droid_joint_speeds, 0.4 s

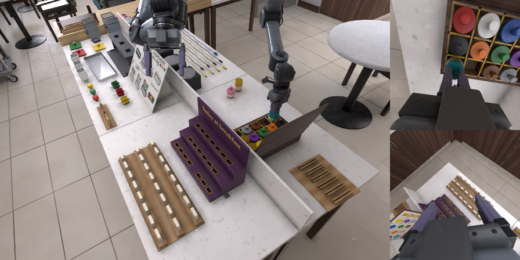R joints 30 20 -37 117 57 -101 -16, 570 -180 508, 65 0 -76, 0 -100 0, 94. L joints -20 -3 3 100 9 -80 22, 302 262 107, 0 0 -100, 55 -83 0, 16. Torso joints 776. Base. Camera 1192 -8 922, -67 -10 -73, -8 99 -6

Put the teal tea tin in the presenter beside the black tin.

[0.00, 0.00, 0.00, 0.00, 0.00, 0.00, 0.00, 0.00, 0.06, -0.03, 0.04, -0.23, -0.03, 0.17, -0.01, 1.00, 0.000, 0.000, 0.000, 0.000]
